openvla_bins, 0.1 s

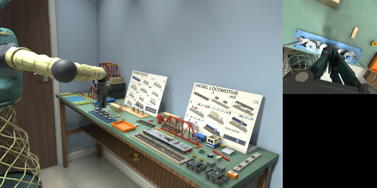R -277 83 1600, -3 97 23, 62 20 -76, 3. Base. Camera 529, 3 -97 -22

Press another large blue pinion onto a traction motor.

128 128 128 128 128 128 0 128 128 128
